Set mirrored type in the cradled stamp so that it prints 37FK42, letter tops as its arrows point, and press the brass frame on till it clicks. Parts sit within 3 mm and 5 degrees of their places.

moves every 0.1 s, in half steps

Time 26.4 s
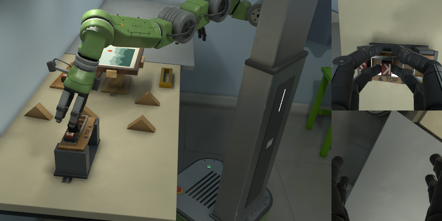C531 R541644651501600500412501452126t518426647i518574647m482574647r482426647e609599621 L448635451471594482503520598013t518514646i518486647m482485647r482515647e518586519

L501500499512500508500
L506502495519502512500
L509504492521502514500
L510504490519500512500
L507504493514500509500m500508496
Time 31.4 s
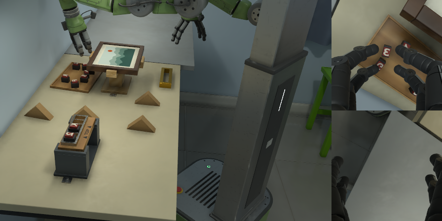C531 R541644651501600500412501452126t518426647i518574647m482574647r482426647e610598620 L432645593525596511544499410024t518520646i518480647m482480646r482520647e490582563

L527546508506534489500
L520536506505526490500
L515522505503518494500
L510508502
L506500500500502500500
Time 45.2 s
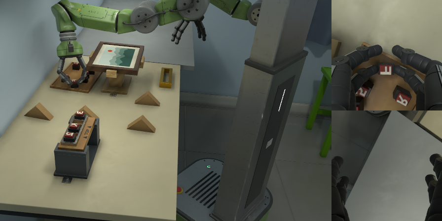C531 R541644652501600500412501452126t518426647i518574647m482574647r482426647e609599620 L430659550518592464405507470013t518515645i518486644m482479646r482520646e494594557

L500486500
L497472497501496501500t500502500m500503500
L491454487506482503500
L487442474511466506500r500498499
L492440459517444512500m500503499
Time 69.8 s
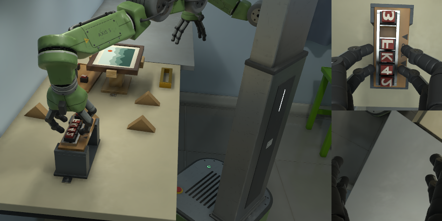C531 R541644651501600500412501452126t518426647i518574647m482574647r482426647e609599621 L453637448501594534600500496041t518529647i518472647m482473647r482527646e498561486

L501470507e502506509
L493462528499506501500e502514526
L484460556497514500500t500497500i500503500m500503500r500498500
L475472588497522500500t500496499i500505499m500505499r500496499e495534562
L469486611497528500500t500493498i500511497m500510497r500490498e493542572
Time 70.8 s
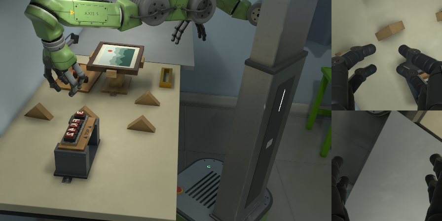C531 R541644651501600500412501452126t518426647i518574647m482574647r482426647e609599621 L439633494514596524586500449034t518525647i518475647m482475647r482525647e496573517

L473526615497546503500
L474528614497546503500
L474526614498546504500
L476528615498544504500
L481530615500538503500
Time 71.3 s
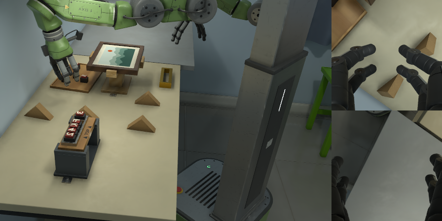C531 R541644652501600500412501452126t518426647i518574647m482574647r482426647e609599621 L432641525520597513557499418034t518525647i518475647m482475647r482525647e494580533

L484528615500534503500
L488526617500530503500
L494522617500526503500
L497520615500522503500e497518549
L500520606501516501500e495516545
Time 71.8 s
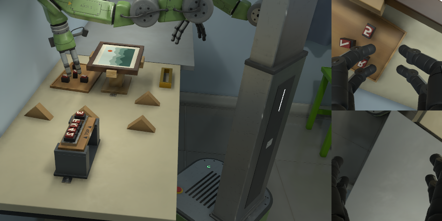C531 R541644652501600500412501452126t518426647i518574647m482574647r482426647e609599621 L429648556521598507535499406034t518525647i518475647m482475647r482525647e493585547

L503520598503512500500
L505518582501508499500
L510518570503506497500
L509512551503504497500
L509506533
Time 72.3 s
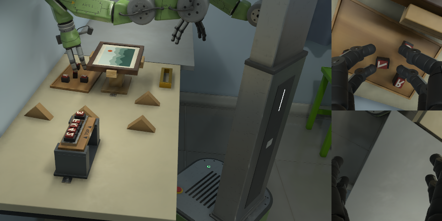C531 R541644652501600500412501452126t518426647i518574647m482574647r482426647e609599621 L430653575524597506528499404034t518525647i518475647m482475647r482525647e491586556

L506500516501500499500
hold
hold
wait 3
L501498499
hold
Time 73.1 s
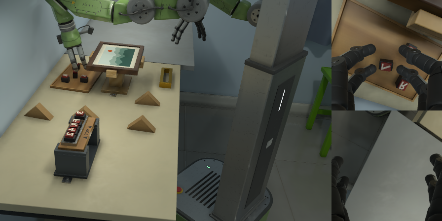C531 R541644652501600500412501452126t518426647i518574647m482574647r482426647e609599621 L430653576524597507528500404034t518525647i518475647m482475647r482525647e491586557

hold
hold
L501506499500502500500
L500512500501504499500
L497518500
L497522500499502499500
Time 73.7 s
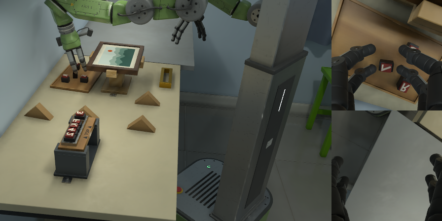C531 R541644652501600500412501452126t518426647i518574647m482574647r482426647e609599621 L430656576525596507527500404034t518525647i518475647m482475647r482525647e489586557

L500520500
L503514500500502500500t500497500i500503500m500503500r500497500
L503508500t500495500i500505500m500505500r500495500
Lt500495500
Lt500496499i500506499m500506499r500495499
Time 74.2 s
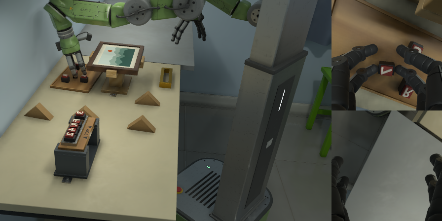C531 R541644651501600500412501452126t518426647i518574647m482574647r482426647e609599621 L430660576526596506526499403026t518521647i518479647m482479647r482521647e488587557

Lt500493497i500511496m500511496r500489496
Lt500499500i500501500m500502500r500498500
L503494500t500501501i500497501
L503484500t500503502
L502470496
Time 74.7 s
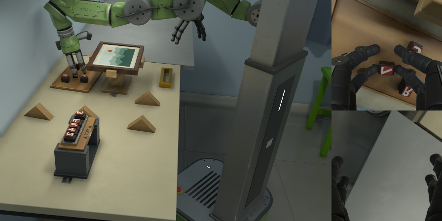C531 R541644652501600500412501452126t518426647i518574647m482574647r482426647e609599621 L429658576526596506526500403021t518519646i518481646m482479647r482521647e488587557

L498454483498498507500
L496442466497496511500r500497499
L494440437497492511500m500503499
L492444409497488508500
L494450391500486503500r500497499
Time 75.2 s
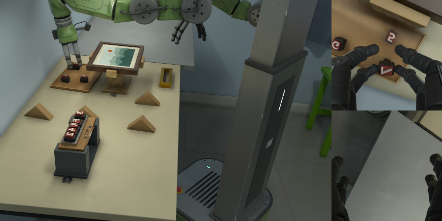C531 R541644652501600500412501452126t518426647i518574647m482574647r482426647e609599621 L427644563518598506531500405023t518519647i518481647m482479647r482521647e493584552

L497456382501484499500m500503499r500496499e496482452
L506462380500480497500m500504499e495484450
L513466379500476494500
L526472381500470494500
L534478384500466497500r500496499
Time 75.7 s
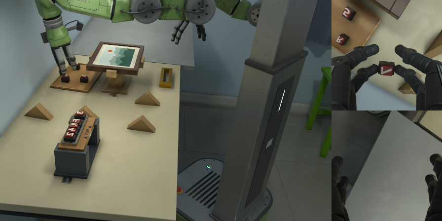C531 R541644651501600500412501452126t518426647i518574647m482574647r482426647e609599621 L429635530519598511551500414023t518519647i518481647m482479647r482521647e494578537

L540482384500462497500
L541482383500460500500m500505498r500495499
L544484383499460501500
L544488386497460500500
L544484386499456501500
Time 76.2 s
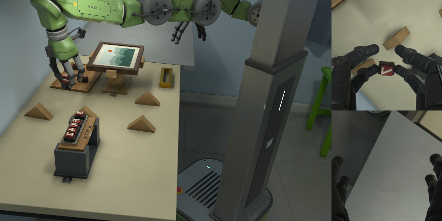C531 R541644651501600500412501452126t518426647i518574647m482574647r482426647e609599621 L440631499513598518579500438023t518519647i518481647m482480646r482521647e500575524

L547480386497452506500
L549482392494444511500m500505499r500494499
L549486400491436517500
L544494418488440519500r500494498
L538500438488450517500
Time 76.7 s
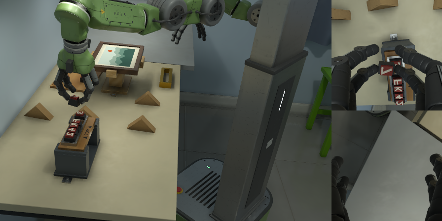C531 R541644651501600500412501452126t518426647i518574647m482574647r482426647e609599621 L451628471493599515599509486023t518519647i518480647m482480647r482520647e511576515

L523510463491468511500
L511518482494484505500m500506498
L505514493
L501502499499498501500m500507498
Lr500494498
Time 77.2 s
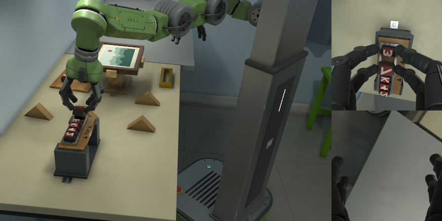C531 R541644651501600500412501452126t518426647i518574647m482574647r482426647e609599621 L454631465485599508599514502023t518519647i518480647m482480647r482520647e515580516

L503498503500500500500
Re501490499 L503500503e500490500
Re501488499 L501512501500504500500e497498500
L499524501500506500500
L499526501
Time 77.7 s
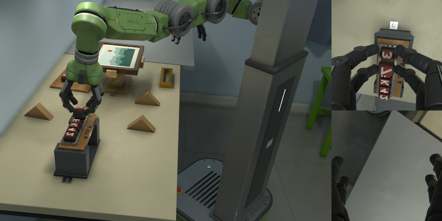C531 R541644651501600500412501452126t518426647i518574647m482574647r482426647e609598620 L454633465486599509599514500023t518519647i518480647m482480647r482520647e515580516

L500514500m500507498
L501508501
L503502503m500508498
L506500503r500493498
L506500503
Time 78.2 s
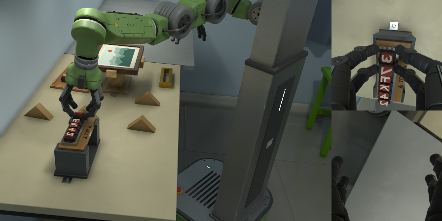C531 R541644651501600500412501452126t518426647i518574647m482574647r482426647e609598620 L454636465486599509599514499023t518519647i518480647m482480647r482520647e515582516

L507500505501500499500
L506500503504500496500
L501500499512500492500
L499502496518498487500
L496504493519498485500
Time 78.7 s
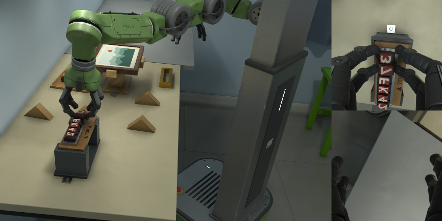C531 R541644651501600500412501452126t518426647i518574647m482574647r482426647e609598620 L454637465492598516600508501023t518519647i518480647m482480647r482520647e512578512

L496504493518498487500
L497502494513500491500m500508498
L500500497507500496500
hold
Lm500508498
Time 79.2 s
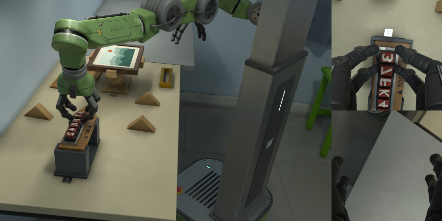C531 R541644651501600500412501452126t518426647i518574647m482574647r482426647e609598620 L453638464499596527600501502023t518519647i518480647m482480647r482520647e506573505

L501498501500500500500r500492498
hold
Lm500509498
Lt500503500i500498500m500506498r500494498
L503498500t500508500i500492500m500500498r500501498
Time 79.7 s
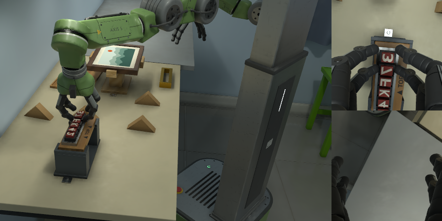C531 R541644651501600500412501452126t518426647i518574647m482574647r482426647e609598620 L453638464499596527600501502025t518521647i518480647m482480647r482520647e506573505

Lt500509500i500491500m500497498r500503498
Li500493500m500496498r500504498
Lm500495499r500505499
Lm500494501r500505501
L501496501r500504502
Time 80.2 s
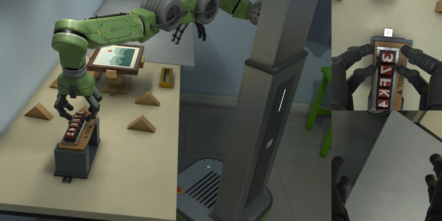C531 R541644651501600500412501452126t518426647i518574647m482574647r482426647e609598620 L453638464499596527600501502041t518529647i518472647m482474645r482526645e506573505

L501484501
L501472504
L495462527500500503500e506494519
L485460557497500506500e514504542
L475470591495500510500
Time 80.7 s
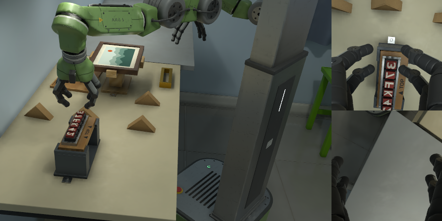C531 R541644651501600501412501452126t518426647i518574647m482574647r482426647e609597620 L451630472496597525600504502041t518529647i518471647m482472646r482528647e507572510

L469482613492500512500
L465488625494500514500e532528579
L467488626494502514500
L468490628491502514500
L470492626490504515500
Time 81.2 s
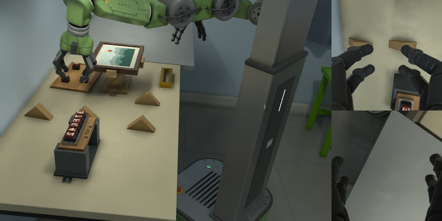C531 R541644651501600500412501452126t518426647i518574647m482574647r482426647e609598620 L441627506484597516599517500042t518529647i518471647m482472646r482528647e517578531

L470492626491504517500
L471492628491504517500
L472492626490506515500
L474492625490506515500
L477492628490506515500
